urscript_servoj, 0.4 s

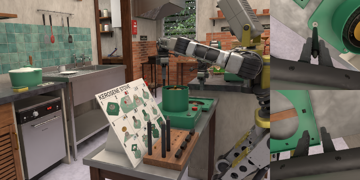R joints 116 82 -121 122 -89 84 40, 343 -349 868, 0 0 -100, -1 -100 0, 26. L joints 108 -2 -99 53 111 -93 81, 515 -30 993, 0 0 -100, -44 90 0, 15. Torso joints 334. Base. Camera 35 1324 1207, 44 -87 -20, -90 -44 -4
servoj([2.0319, 1.4259, -2.1075, 2.1280, -1.5597, 1.4727, 0.6904]) # right
rq_move(194) # right
servoj([1.8919, -0.0317, -1.7355, 0.9333, 1.9341, -1.6246, 1.4094]) # left
rq_move(220) # left
set_torso([0.334])
set_base([0.000, 0.000, 0.0000])

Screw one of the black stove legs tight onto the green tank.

servoj([1.8435, -0.0211, -1.7606, 0.9745, 1.9085, -1.5669, 1.7108]) # left
rq_move(255) # left
set_base([0.000, 0.000, -0.0001])
